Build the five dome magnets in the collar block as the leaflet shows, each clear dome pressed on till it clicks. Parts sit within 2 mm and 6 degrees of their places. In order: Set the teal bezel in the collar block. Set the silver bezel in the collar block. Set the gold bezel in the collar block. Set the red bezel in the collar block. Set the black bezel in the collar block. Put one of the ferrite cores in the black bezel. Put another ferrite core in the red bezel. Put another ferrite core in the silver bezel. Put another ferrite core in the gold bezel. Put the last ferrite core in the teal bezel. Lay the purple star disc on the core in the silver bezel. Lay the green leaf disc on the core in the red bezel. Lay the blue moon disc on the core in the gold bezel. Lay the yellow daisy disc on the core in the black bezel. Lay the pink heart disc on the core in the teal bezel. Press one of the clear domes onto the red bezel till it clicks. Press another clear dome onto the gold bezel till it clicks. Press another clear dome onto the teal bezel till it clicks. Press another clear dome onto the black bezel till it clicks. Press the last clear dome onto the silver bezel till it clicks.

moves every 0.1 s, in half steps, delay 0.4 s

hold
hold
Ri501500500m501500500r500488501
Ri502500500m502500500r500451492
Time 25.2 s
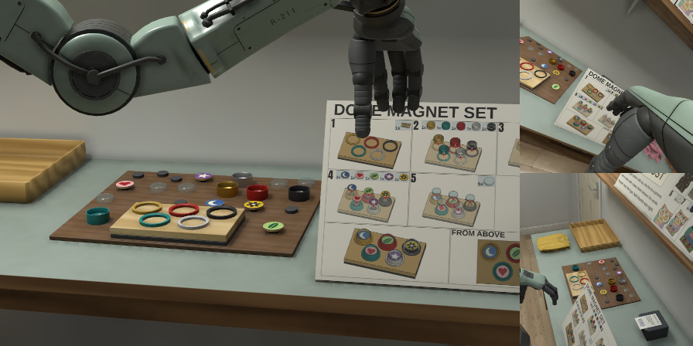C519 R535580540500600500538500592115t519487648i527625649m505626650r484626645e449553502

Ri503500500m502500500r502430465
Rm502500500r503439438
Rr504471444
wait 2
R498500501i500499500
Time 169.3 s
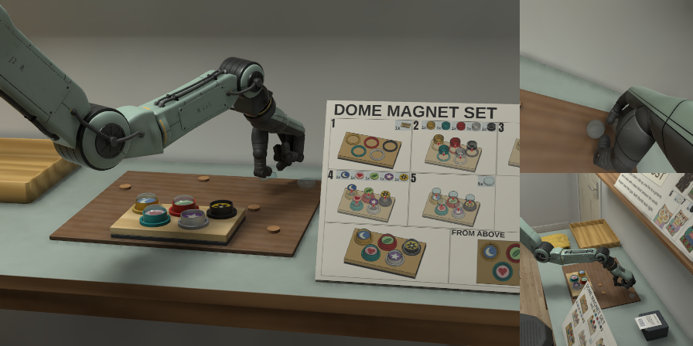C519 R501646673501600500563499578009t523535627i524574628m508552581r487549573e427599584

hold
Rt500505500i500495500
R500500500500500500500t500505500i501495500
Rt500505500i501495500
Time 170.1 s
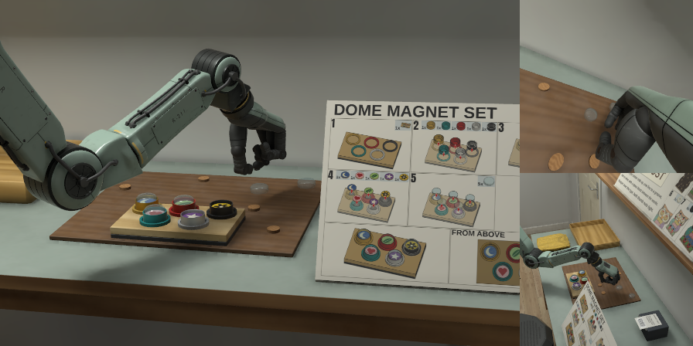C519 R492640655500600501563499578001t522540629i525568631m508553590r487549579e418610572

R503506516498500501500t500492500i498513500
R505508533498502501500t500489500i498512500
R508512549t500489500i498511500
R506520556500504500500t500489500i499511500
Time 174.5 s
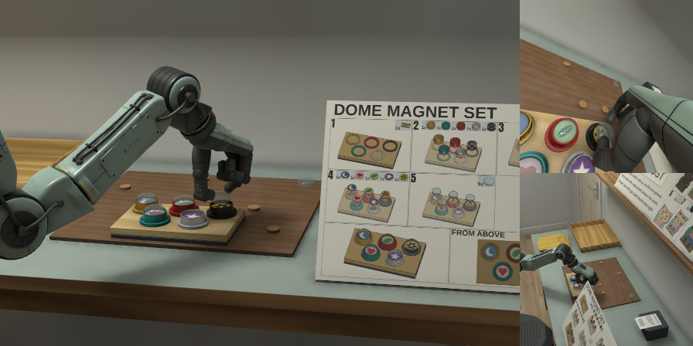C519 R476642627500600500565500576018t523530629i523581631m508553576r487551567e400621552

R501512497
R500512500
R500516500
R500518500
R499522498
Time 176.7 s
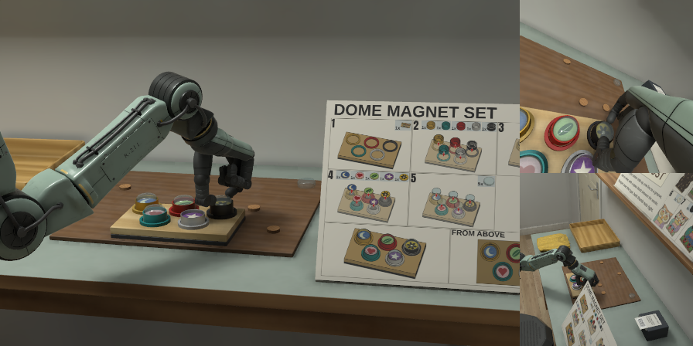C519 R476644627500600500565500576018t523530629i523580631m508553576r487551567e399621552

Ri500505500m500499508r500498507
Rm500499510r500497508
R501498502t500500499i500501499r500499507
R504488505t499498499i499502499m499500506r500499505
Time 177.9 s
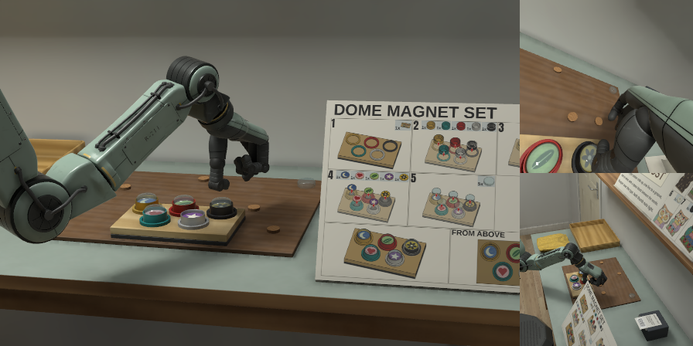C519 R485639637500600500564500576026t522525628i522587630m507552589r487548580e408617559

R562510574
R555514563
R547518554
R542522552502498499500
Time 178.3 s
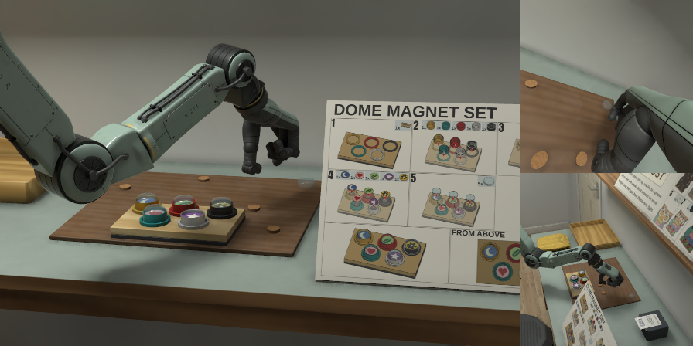C519 R500638655499600499564501577026t522525628i522588630m507552589r487548580e422608573

R537526545m500500501
R531532537
R523536527503500497500
R513530516
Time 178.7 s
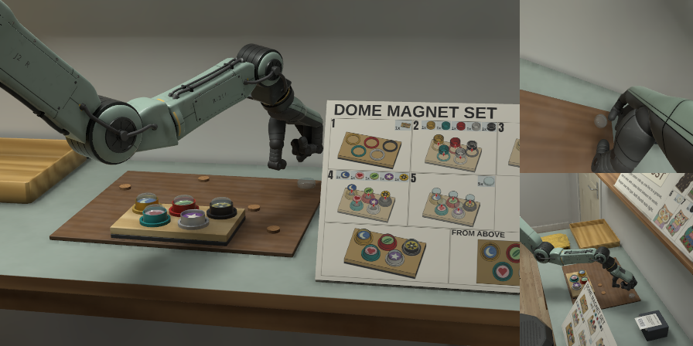C519 R512642669499600499563502577026t522525628i522588630m507552589r487548580e433596584

R505522507
hold
hold
hold
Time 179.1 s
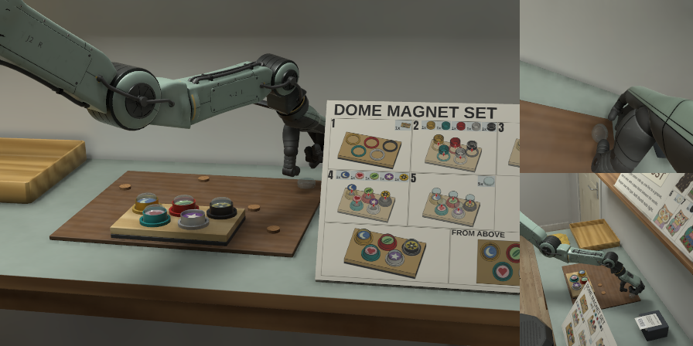C519 R518649677499600499562501578026t522525628i522588630m507552590r487548580e440584592

R500510500
R500518500t500502500i500499500
R500518500t501505500i501495500
R500512500
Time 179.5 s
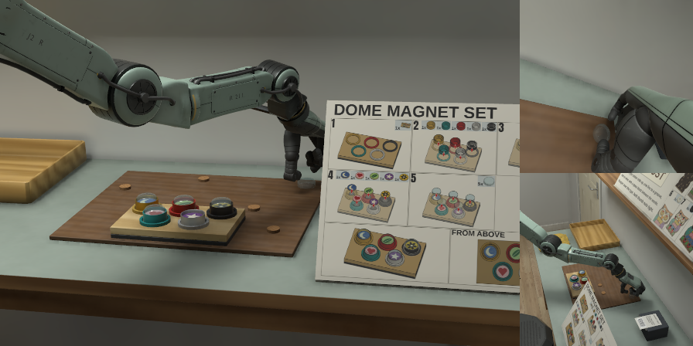C519 R518651677500600500563500578026t522525628i522588630m507552590r487548580e441583593

Rt500504500i500495500
Ri500495500
Rt500502500
Rt500499500i500500501
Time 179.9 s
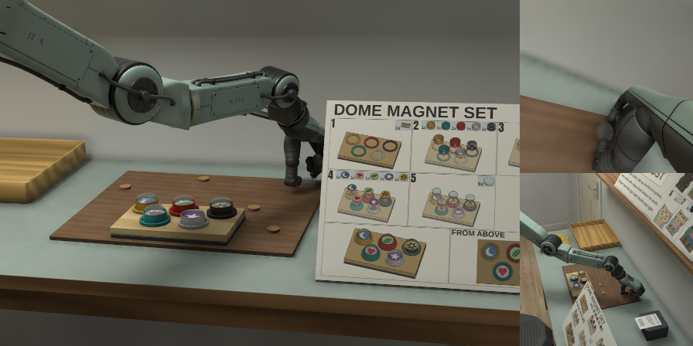C519 R518654677500600500563500578022t522528628i523585630m507552590r487548580e441582593

Rt500500499i500498499m500500499r500500499
Rt501503499i501495498m501500496r500500497
Rt501507498i502492497r500500496
Ri501492497m500500496
R498490501t500507498m500500496r500500497
R497476497m500500496r500500497
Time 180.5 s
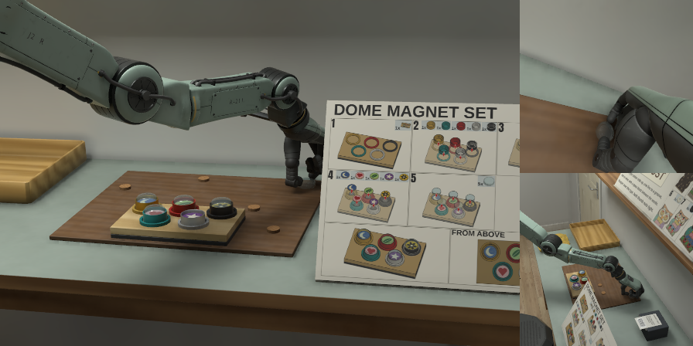C519 R518654677500600500563500578018t522530628i523581631m507552590r487548580e441582593

R488468488m500500496r500500497
R478466474500498500500m500500496r500501497
R473466468500496500500m500500496r500501497
R466470462500496500500
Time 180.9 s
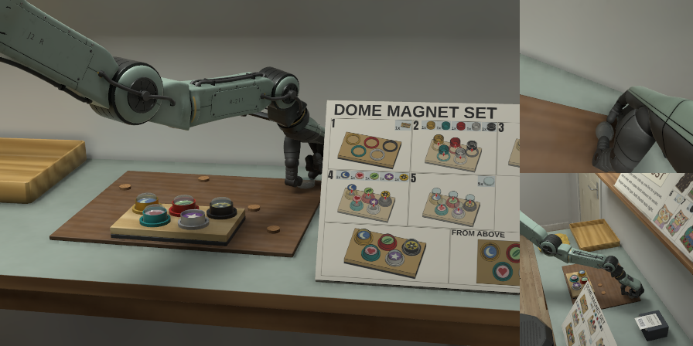C519 R518654677500600500563500578017t523530629i523581630m508552584r487548575e441582593

R459476454499494503500m500501497r500501497
R453478446499494503500
R446480440498494501500
R439484433498494501500m500501499r500502498
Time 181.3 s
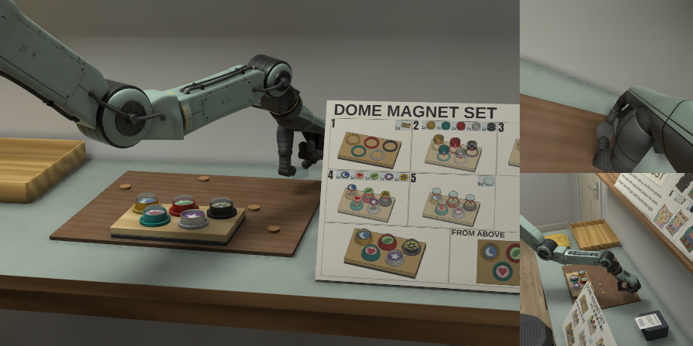C519 R514646672501600500562499579017t523530629i523581630m508552579r487549571e436591587

R436488427499492503500
R436490425499492503500
R433494424497492503500t500508497
R433496424497492503500
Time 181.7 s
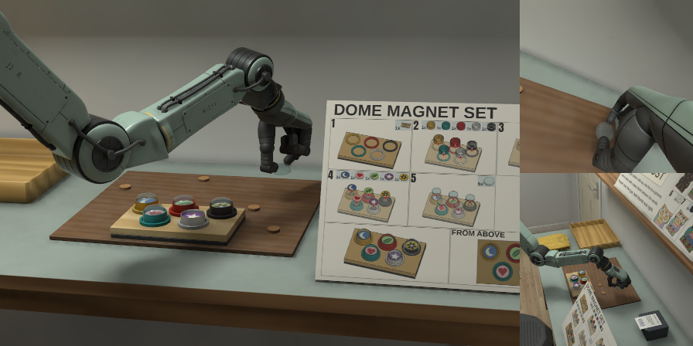C519 R504641661501600501558499581018t523530629i523581630m508553576r487550569e427603578

R433500424499492503500
R433502424499492503500
R434506426497492503500
R437510429497492503500
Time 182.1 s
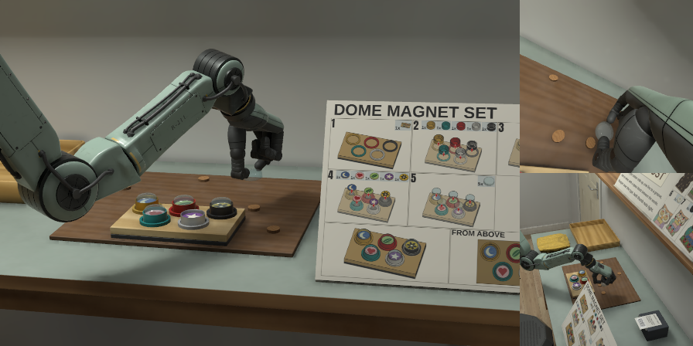C519 R489638644501600501554499584018t523530629i523580630m508554576r487552567e415613565

R445512438499494503500
R456514449498494501500
R471516467
R484516483
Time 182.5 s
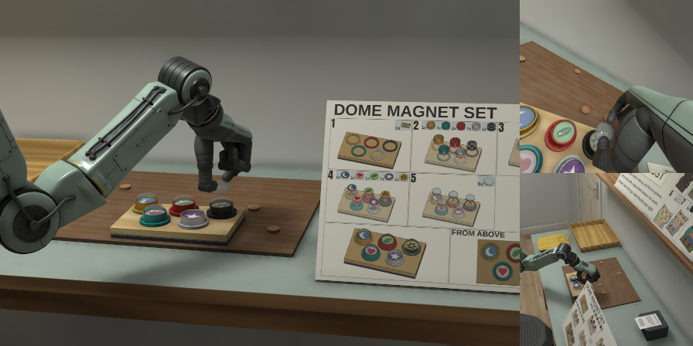C519 R474638628501600501549499587018t523530629i523580630m508554576r487552567e402620553

R495510493
R499504498
hold
hold
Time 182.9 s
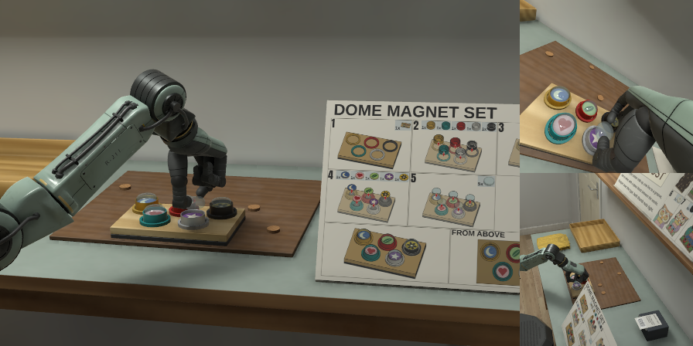C519 R464641617501600500545499589018t523530629i523580630m508554576r487552567e392623544

R500506500
R502512499
R502512499
R500510500
R500514500
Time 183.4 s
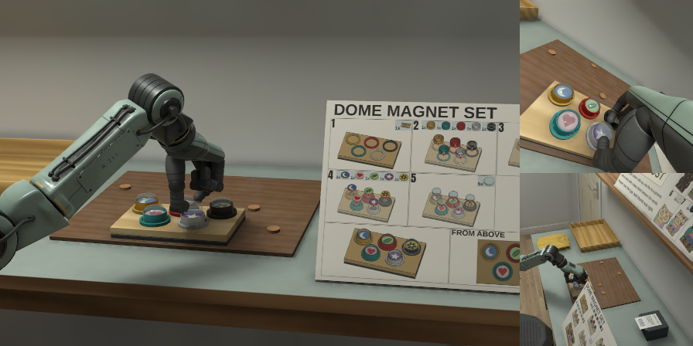C519 R464642616500600500545500589018t523530629i523580630m508554576r487552567e391623544

R500518500
R500524500
R500528500
hold
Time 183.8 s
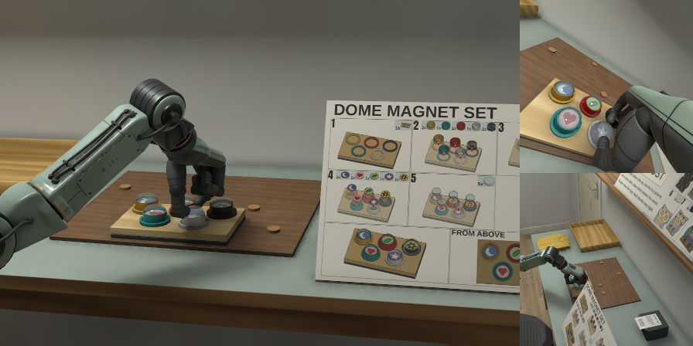C519 R464645616500600500545500589018t523530629i523581630m508554576r487552567e390623543

hold
R501512502
R502502504
R502496504
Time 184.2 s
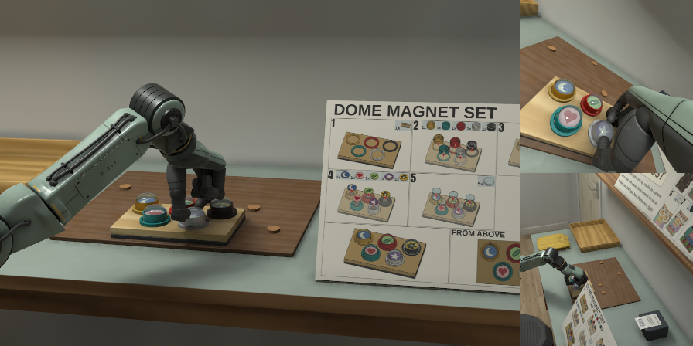C519 R464646615501600501545499589018t523530628i523581629m508554576r487552567e389623543

R501492502
R500492500
hold
hold
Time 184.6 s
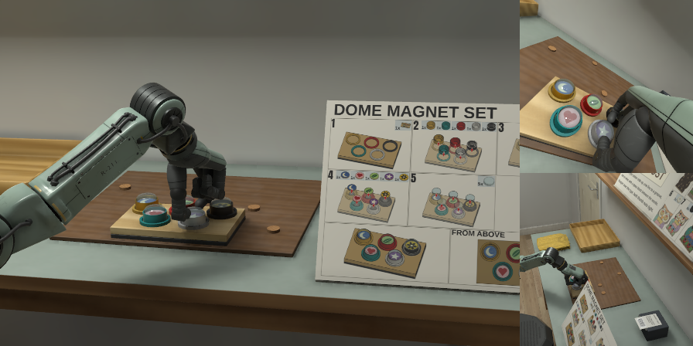C519 R464646616500600500545500589018t523530629i523581630m508554576r487552567e390623543

hold
R500502500t500504499i501496499
R500504500t499500500i500499500
Rt500499500i500501500
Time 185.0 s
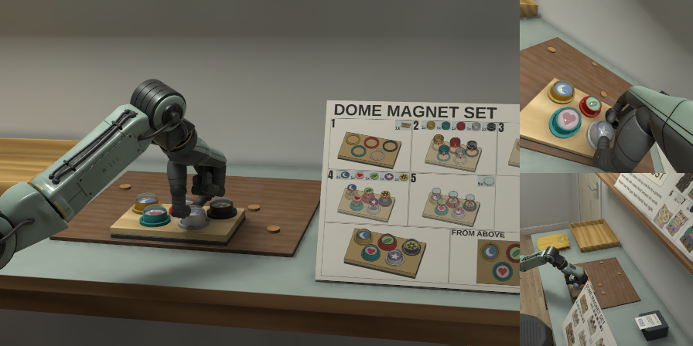C519 R464644616500600500545500589018t523530629i523581630m508554576r487552567e390623543

hold
Rt501498500i500502500
Rt500498500i499503500m500500501r500500501
Rt500497500i500504500m500499506r500498505
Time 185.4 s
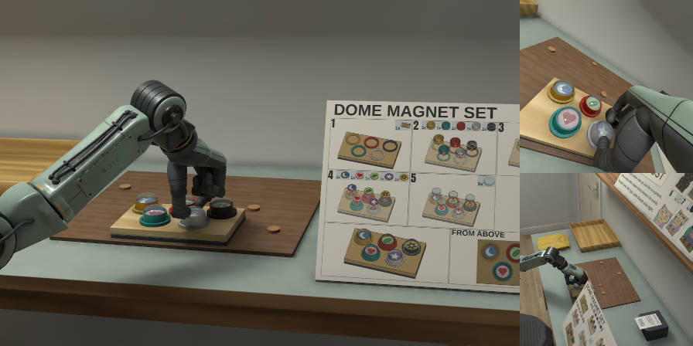C519 R464645616500600500545500589018t522530629i523581631m508554576r487552567e390623543

Rt500499500i500503500m500498509r500498506
R500498500m500498509r500499506
R500486500t499497500i499504500m500500507r500499507
R500470500t498493503i498507503m500501505r500499506
R501444502t496491509i498507508r500498505
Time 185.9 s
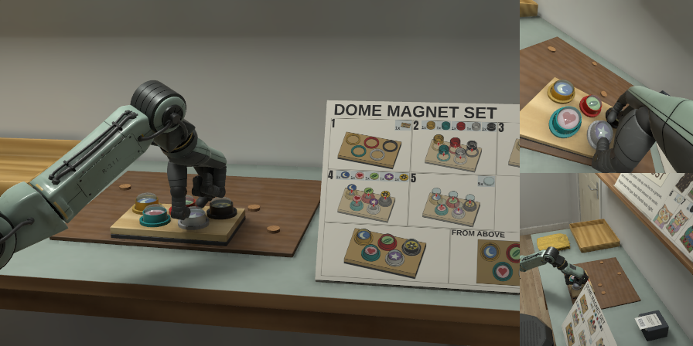C519 R464645616500600500545500589022t523528629i523584631m508554577r487551568e390623543

R501422502t496494508
R500420500i499504506m500500501
R500432500t498499502
R500450500t499499501
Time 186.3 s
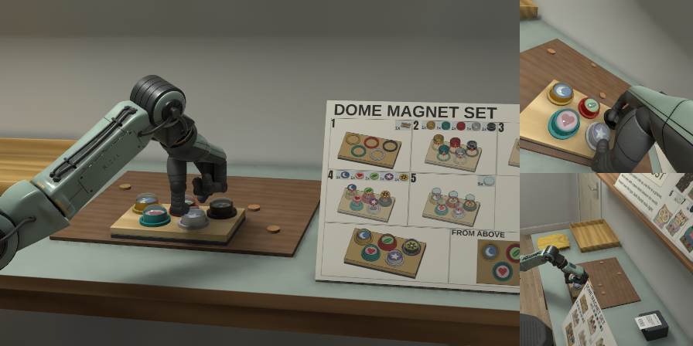C519 R464642616500600500545500589027t522524630i522589631m508552588r487549577e391623544

R500470500t501499501
R500488500t502499500
R500496500
hold
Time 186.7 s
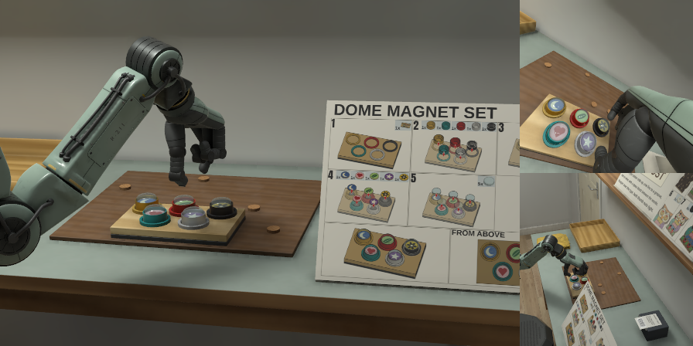C519 R464625616501600500545500589037t518518638i520595640m508553590r487548580e399621549

hold
hold
hold
hold
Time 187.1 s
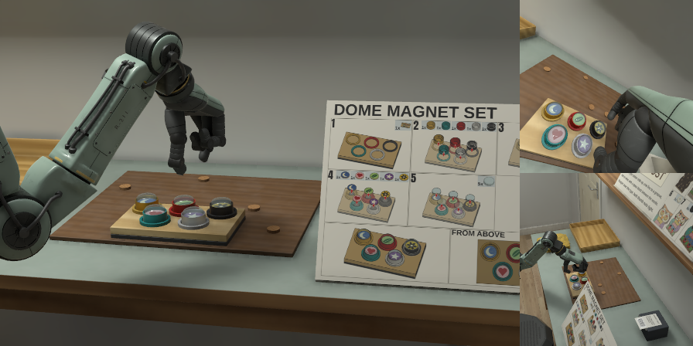C519 R464621616500600500545500589038t519517639i520596640m508553590r487548580e401620551

hold
hold
hold
hold
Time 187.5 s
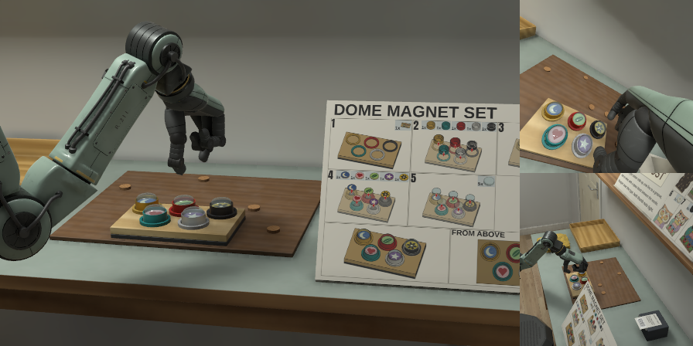C519 R464621616500600500545500589039t519517639i520596640m508553590r487548580e402620551

hold
hold
hold
hold
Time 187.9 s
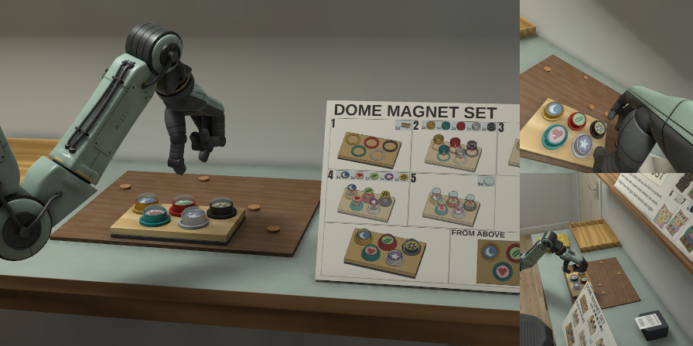C519 R464621616500600500545500589039t519517639i520596640m508553590r487548580e402620551

done
